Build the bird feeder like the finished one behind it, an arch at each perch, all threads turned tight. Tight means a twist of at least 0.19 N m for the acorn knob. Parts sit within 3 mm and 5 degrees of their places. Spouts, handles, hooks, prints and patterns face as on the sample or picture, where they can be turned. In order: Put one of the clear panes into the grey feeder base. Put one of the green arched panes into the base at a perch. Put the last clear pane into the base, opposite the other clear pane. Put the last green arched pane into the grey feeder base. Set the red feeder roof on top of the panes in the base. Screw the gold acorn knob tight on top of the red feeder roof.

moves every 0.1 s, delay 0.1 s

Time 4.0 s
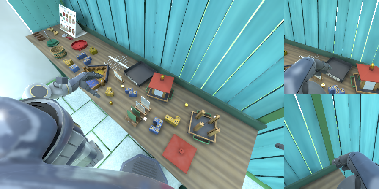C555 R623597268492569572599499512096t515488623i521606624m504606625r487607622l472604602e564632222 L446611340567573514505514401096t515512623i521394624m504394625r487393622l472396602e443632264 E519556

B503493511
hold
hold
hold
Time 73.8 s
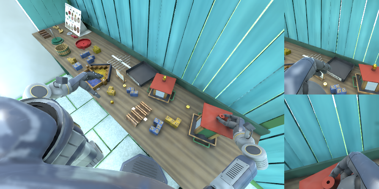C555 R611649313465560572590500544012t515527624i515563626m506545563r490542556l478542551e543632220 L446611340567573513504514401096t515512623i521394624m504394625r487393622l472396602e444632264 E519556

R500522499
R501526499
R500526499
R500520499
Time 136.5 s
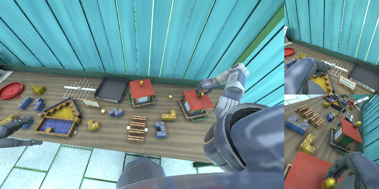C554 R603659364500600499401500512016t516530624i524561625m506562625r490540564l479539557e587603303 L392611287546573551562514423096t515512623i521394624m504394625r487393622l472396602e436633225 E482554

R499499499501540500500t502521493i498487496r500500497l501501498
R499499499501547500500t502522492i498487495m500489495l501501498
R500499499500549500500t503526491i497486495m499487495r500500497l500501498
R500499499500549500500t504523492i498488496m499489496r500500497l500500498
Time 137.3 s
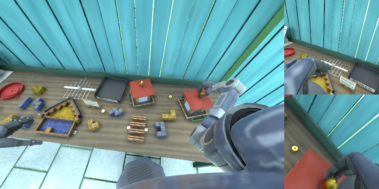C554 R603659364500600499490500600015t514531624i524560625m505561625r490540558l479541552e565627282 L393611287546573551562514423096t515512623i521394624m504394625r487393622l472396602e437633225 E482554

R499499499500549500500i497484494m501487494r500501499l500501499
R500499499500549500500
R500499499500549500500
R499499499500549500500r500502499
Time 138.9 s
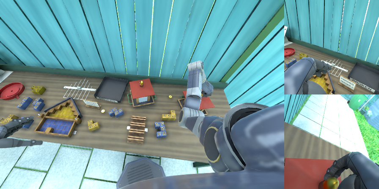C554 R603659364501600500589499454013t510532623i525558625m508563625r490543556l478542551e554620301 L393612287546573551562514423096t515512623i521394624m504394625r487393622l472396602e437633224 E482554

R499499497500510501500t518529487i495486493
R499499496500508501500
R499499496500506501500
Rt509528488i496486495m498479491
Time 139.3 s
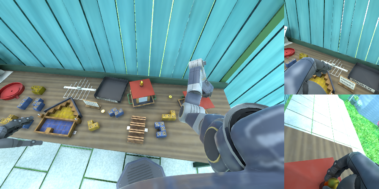C554 R603659364500600500581500442004t525539621i523554623m507562625r490543556l478542551e555617305 L393612287546573551562514423096t515512623i521394624m504394625r487393622l472396602e437633224 E482554

Rt492515494i499490497m499488495
Rm499490495
R495499500500500500500t489510496i499489496m499490496
Rt489512495i498487495m499489495
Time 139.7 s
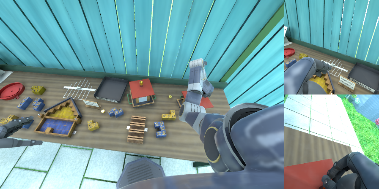C554 R603659363500600500580500440000t530550618i523553624m506555623r490543556l478542551e554616306 L392611287546573551562514423096t515512623i521394624m504394625r487393622l472396602e436633225 E482554

R496499500
Rt490513494
Rt490514493i496486494m500489494
Rm500489495
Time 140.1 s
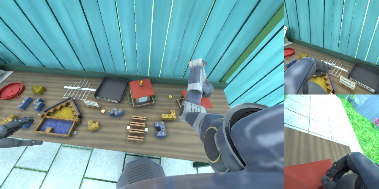C554 R603659363500600499580499440000t530549619i525553625m505553623r490543556l478542551e555616306 L392612287546573551562514423096t515512623i521394624m504394625r487393622l472396602e436633225 E482554

hold
Rt490515493i497485494
hold
Rm499490495
Rt491516493i496484493
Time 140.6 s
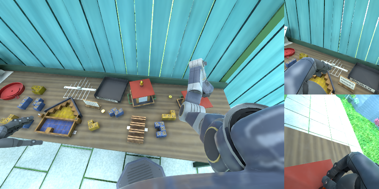C554 R603659363500600499580499440000t529549619i524553625m506551623r490543556l478542551e555616306 L392612287546573551562514423096t515512623i521394624m504394625r487393622l472396602e436633225 E482554

Rt491516492
Rt491516492
Ri500483493m500491495
hold
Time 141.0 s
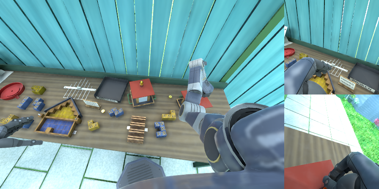C554 R603659363500600499580499440000t527551619i519553625m505550623r490543556l478542551e555616306 L392612287546573551562514423096t515512623i521394624m504394625r487393622l472396602e436633225 E482554

hold
Rt492516492
Ri499483493m497491495
hold
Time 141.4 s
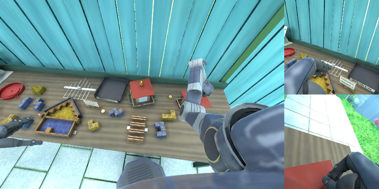C554 R603659363500600499580499440000t528550619i521552625m508549623r490543556l478542551e555616306 L392612287546573551562514423096t515512623i521394624m504394625r487393622l472396602e437633225 E482554

Rm498491495
hold
R499499499500500500500
hold
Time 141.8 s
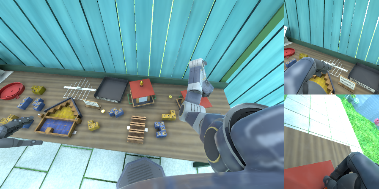C554 R603659363500600499580499440000t526551619i517552625m505548622r490543556l478542551e555616306 L392612287546573551562514423096t515512623i521394624m504394625r487393622l472396602e436633225 E482554

hold
hold
R500499499500500500500
Rt493516492
hold
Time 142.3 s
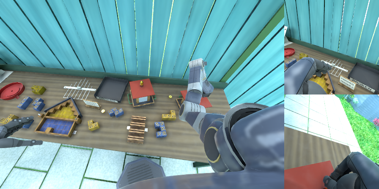C554 R603659363501600498579498439000t526551619i517551625m505546621r490543556l478542551e555616307 L393612287546573551562514423096t515512623i521394624m504394625r487393622l472396602e437633225 E482554

Rt494515491i502484493
Rt497514491
Rt494509493i499487495m500498498r500500501l500499501
Rt489494499i496504500m501510502r501497503
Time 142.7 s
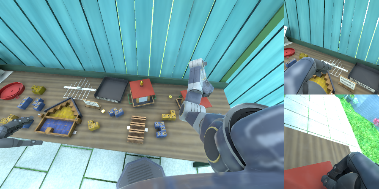C554 R604659363501600498579499439000t533549620i526551626m505545621r490543556l478542551e555616307 L393612287546573551562514423096t515512623i521394624m504394625r487393622l472396602e437633225 E482554

Rt490478503i497521504m501518504r501497506l501497505
Rt492472504i501520503m501522504r500499506l501498505
R499500498t490473505i502517501m501517503r500500504
Rt485478503i501507499r500500502l500500502
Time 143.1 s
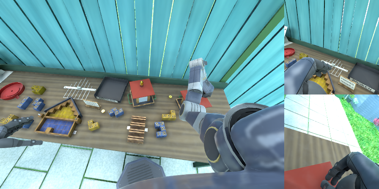C554 R604658363501600499579499439011t527536620i522565628m506561624r490540561l479539555e555615307 L393612287546573551562514423096t515512623i521394624m504394625r487393622l472396602e437633225 E482554

Rt487487502i501503499r500500502l500500502
Rt486495500i501500499m500501500r500500502
Rt489501500r500500502l501500502
Rt493506500r500500502
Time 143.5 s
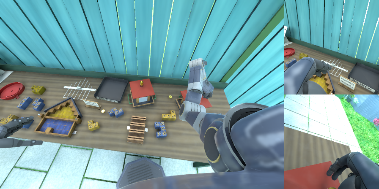C554 R603659363501600499579499439043t514513624i523571627m506570626r490540564l478539558e555616306 L393612287546573551562514423096t515512623i521394624m504394625r487393622l472396602e437633224 E482554

Rt497509501
Rt499512501i501499499l500500501
Rt501513500
Rt502514499
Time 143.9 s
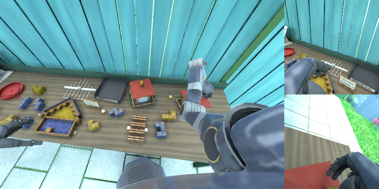C554 R603659363501600499579499439041t508514625i523570626m506570625r490540566l479539559e555616306 L393612287546573551562514423096t515512623i521394624m504394625r487393622l472396602e437633225 E482554

Rt503514499
Rt504515498
Rt504515498
Rt505515498
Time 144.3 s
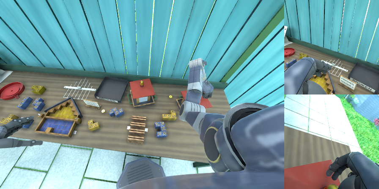C554 R603659363500600499579499439036t511519625i524570625m506570625r490540566l479539560e556616306 L393612287546573551562514423096t515512623i521394624m504394625r487393622l472396602e437633225 E482554

Rt505516497
Rt505516497
R502500497501499500500t505516497
R495499498501496500500t505516497
R490499499501489500500t504516496
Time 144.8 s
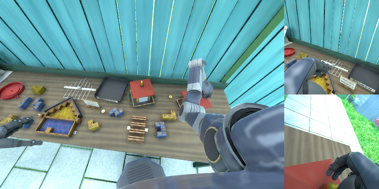C554 R602659363500600500580500441032t515523625i524570625m506570625r490540566l479539560e555616306 L393612287546573551562514423096t515512623i521394624m504394625r487393622l472396602e437633224 E482554

R493499499501472500500
R498499498500457500500t500507498
R500499497500451500500t498504499
R501499496500456500500t497501500
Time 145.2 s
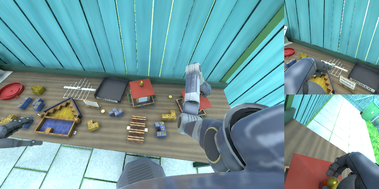C554 R599659364500600500599500484022t520533623i524570625m506570625r490540566l479539560e553623295 L393612287546573551562514423096t515512623i521394624m504394625r487393622l472396602e437633224 E482554

R501499496500475499500t495499500
R501499498500492499500t495498500
Rt496497500
Rt497496500
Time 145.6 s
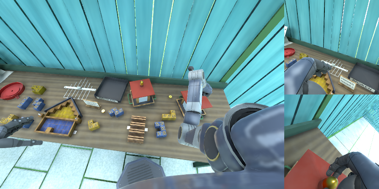C554 R599659364500600500599500516025t516530623i524570625m506570625r490540566l479539560e553628286 L393612287546573551562514423096t515512623i521394624m504394625r487393622l472396602e437633225 E482554

Rt498496501
Rt500496501
R501499498t501497501
hold
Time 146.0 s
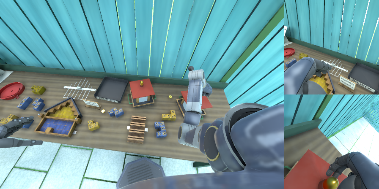C554 R599659364500600500599500516029t514526624i524570625m506570625r490540566l479539560e553628286 L393612287546573551562514423096t515512623i521394624m504394625r487393622l472396602e437633225 E482554

hold
R500500499t501499500
hold
Rt500501500i500498500m500498500
Rt500505500i500495500m500495500
Rm500495500
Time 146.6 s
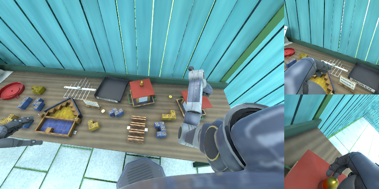C554 R599659364500600500599500516029t515525624i524569625m506569625r490540566l479539560e553628286 L393612287546573551562514423096t515512623i521394624m504394625r487393622l472396602e437633225 E482554

Rt500504500i500495500m500495500
Rt500504500i500495500m500495500
Ri500495500m500494500
Rt500499500i500495500m500500499
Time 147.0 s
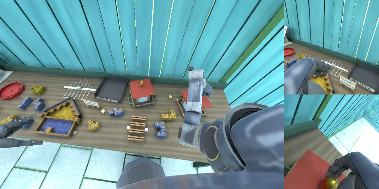C554 R599659364500600500599500516019t515529624i524563626m506564626r490540566l479539560e553628286 L393612287546573551562514423096t515512623i521394624m504394625r487393622l472396602e437633225 E482554

Rt501508498i499496499m500495498r500500499l500500499
Rt502520493i498492496m500490495r500500497l500500498
Rt503526490i497489495m499487494l501500497
Rt502521493i498491497m499489496r500500497
R500499499500505500500i498490497r500500497l501501497
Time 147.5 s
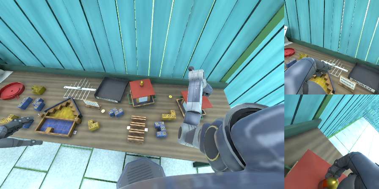C554 R599659364500600500599500516015t516532624i524561625m506563625r490540564l479539557e553628285 L393612287546573551562514423096t515512623i521394624m504394625r487393622l472396602e437633225 E482554

R500499498500513500500m500489496r500500497
R500499498500517500500t502522492i498489496m500487494r500500497l500500498
R500499498500517500500t503525490i498488495m500485493r500500497l500500498
R500499498500516500500t505528488i498487495m499483492l500500498
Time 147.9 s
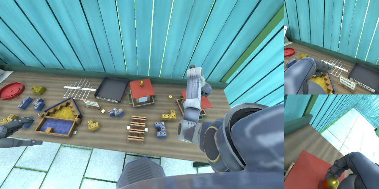C554 R599659364500600500600500497015t513532624i524560625m507564626r490540560l479540555e552627289 L393612287546573551562514423096t515512623i521394624m504394625r487393622l472396602e437633225 E482554

R500499497500515501500t507529488r500501497l500501498
R500499497500514501500l500501498
R500499497500513500500t509528488
R500499498500512500500r499501499l500501499
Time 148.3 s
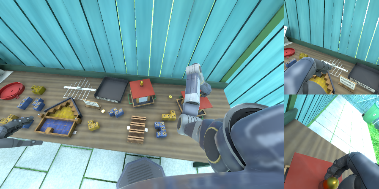C554 R599659364500600500597500476014t510533623i525559624m506564626r491541557l479541552e553624295 L393612287546573551562514423096t515512623i521394624m504394625r487393622l472396602e437633225 E482554

R500498498500510500500t511528489
R500498497500508500500
R500498497500507501500t513528489m499482492r500502499
R500499497500506501500
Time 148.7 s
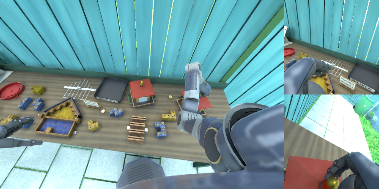C554 R599659364500600500593500464013t509533623i525558624m506564626r490542556l478541551e552622298 L393612287546573551562514423096t515512623i521394624m504394625r487393622l472396602e437633224 E482554

R500499497500504500500t515528488
R500498497500503500500
hold
Rt516528488m500481491
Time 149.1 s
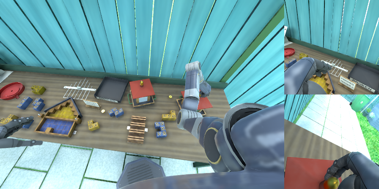C554 R599659364501600500591500460013t509533623i525558624m505564626r490543556l478541551e553621299 L393612287546573551562514423096t515512623i521394624m504394625r487393622l472396602e437633224 E482554

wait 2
R500499497t517529488i496489496
Rt514526489i497489496m499483492
Rt507512497i498495499m499492497
Rt499500500i500500499m499500500
Rt499498500i500502500m500502500
R500499497t500497500i500503500m500503500
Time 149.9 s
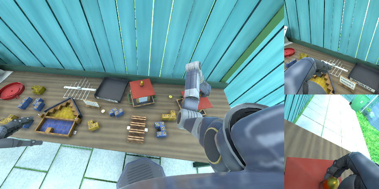C554 R599659364500600501591500459016t509531624i526559625m506565626r490543556l478541551e553621300 L393612287546573551562514423096t515512623i521394624m504394625r487393622l472396602e437633225 E482554

Rt501497500i500504500m501504500
Rt503493500i500508500m500505500r500499502l500499502
Rt504495500i499509500r500497506l500498505
Ri498506500m500501499r500499504l500499504
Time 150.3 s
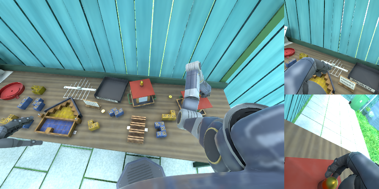C554 R599659364500600500591500459027t511526624i526566625m507570626r490543557l478541552e553621300 L393612287546573551562514423096t515512623i521394624m504394625r487393622l472396602e437633225 E482554

Rt503499500r500499506
Rt502500501r500499505l501500502
Ri500500501
Rr500500502l500500502
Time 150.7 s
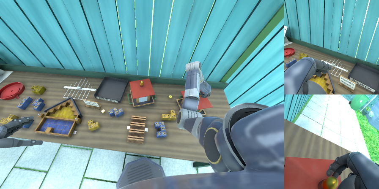C554 R599659364500600500591500459031t515524624i524570625m507570625r490540564l478540556e553621300 L393612287546573551562514423096t515512623i521394624m504394625r487393622l472396602e437633225 E482554

Rr500500501l500500502
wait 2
R500499499500498500500l500500501
R500499498500496500500
R501499498500482500500
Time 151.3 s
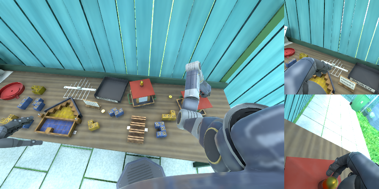C554 R599659364500600500592500461031t515524625i524570626m507570625r490540566l478540559e553621300 L393612287546573551562514423096t515512623i521394624m504394625r487393622l472396602e437633225 E482554

R501499498500464500500l501499501
R500500498500454500500
R500499498500451500500
R500499498500465500500
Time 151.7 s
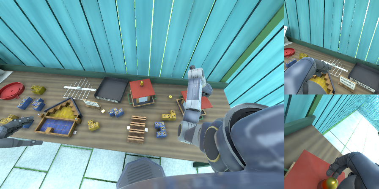C554 R599659363500600500599500515031t515524625i524570626m507570625r490540566l479539560e552627288 L393612287546573551562514423096t515512623i521394624m504394625r487393622l472396602e437633225 E482554

R500499499
hold
R500500500500500500500
R500500499
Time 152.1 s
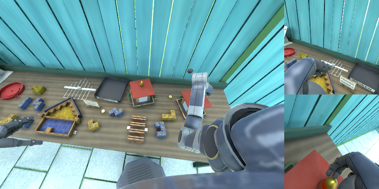C554 R599659364500600500593500536031t515524625i524570626m507570625r490540566l479539560e552630282 L393612287546573551562514423096t515512623i521394624m504394625r487393622l472396602e437633225 E482554

Rt500502500i500497500m500499500
Rt500506500i500494500m500495500
Ri500493500
Rt500505500i500493500m500495500
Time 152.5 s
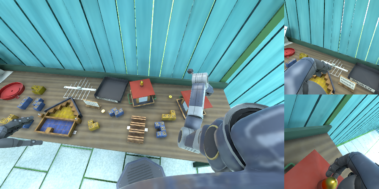C554 R599659364500600500593500536024t515527625i524566626m507567625r490540566l479539560e552630281 L393612287546573551562514423096t515512623i521394624m504394625r487393622l472396602e437633225 E482554

Rt500502500i500493500m500495500
Rt500500499i499498499m500495500
Ri499499499m500495500
Rt501511497i499493498m499497498l500500499
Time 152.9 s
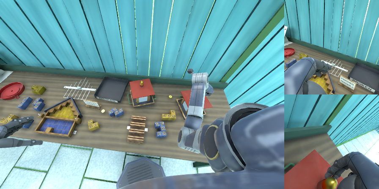C554 R599659364500600500593500536019t515528625i524563626m507562626r490540566l479539560e552630281 L393612287546573551562514423096t515512623i521394624m504394625r487393622l472396602e437633225 E482554

Rt502523493i498487496m499493496r500500497l500500498
Rt503525492i498486496m499492495l501500497
Rr500500497
R500499499500505500500t503522493r500500497l501500497
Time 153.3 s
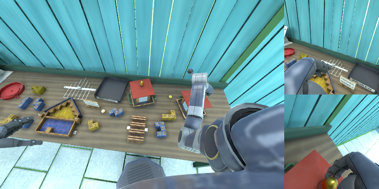C554 R599659363500600500593500536016t514531624i524562626m506561624r490540563l479539558e552630281 L393612287546573551562514423096t515512623i521394624m504394625r487393622l472396602e437633225 E482554

R500499499500512500500r500500497
R500499499500516500500r500500497l500500497
R500499499500517500500
R500499499500516500500t506524492i497486495m500489496r500501497l500500498
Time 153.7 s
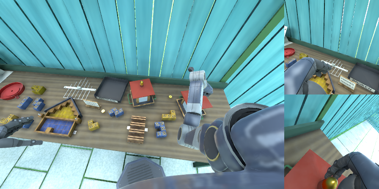C554 R599659364500600500598500518015t512531624i525561626m506562625r491540560l479539554e552629284 L393612287546573551562514423096t515512623i521394624m504394625r487393622l472396602e437633225 E482554

R501499498500514500500t508527490i497485495m499487495l500501498
R501499498500513500500t510530488i496484494m499485494
R500500498500512500500m499485493r499501498
R500499498500511500500t512531487l500501499
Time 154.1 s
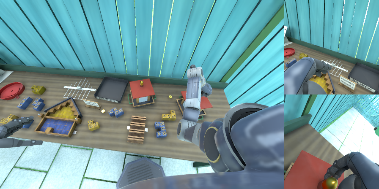C554 R599659364500600500600500497015t510531624i525559626m506563625r491541558l479540552e552627289 L393612287546573551562514423096t515512623i521394624m504394625r487393622l472396602e437633225 E482554

R500499498500510500500r499501499
R500499498500508500500
R500499497500506501500
R500499497500505501500t513530488m498484493r500502499l500501499
